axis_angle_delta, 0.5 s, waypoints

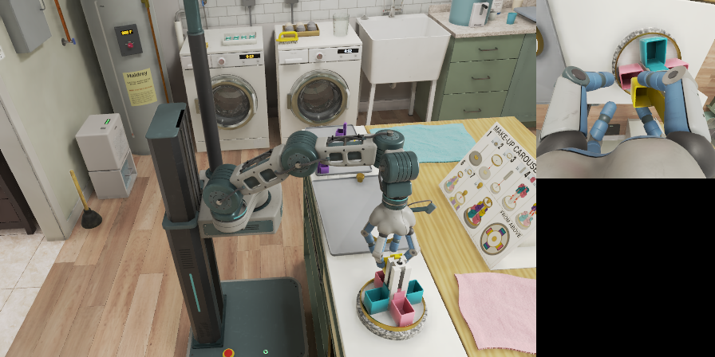R 437 -368 145, -1 -10 -99, -64 -76 9, 55, tips 0 -36 157, 37 0 158, 0 38 158, -36 0 158. Base. Camera 147 -1126 961, -1 81 -59, 100 -3 -5

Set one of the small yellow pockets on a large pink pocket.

position: 3.3 -0.5 -1.0; rotation: -0.01 0.00 -1.00 28.5; gripper: 4.0; thumb: 0.0 -0.1 0.0; index: -2.4 0.0 -0.9; middle: 0.0 -2.6 -1.0; ring: -0.1 0.0 0.0
base: 0.0 0.0 0.0
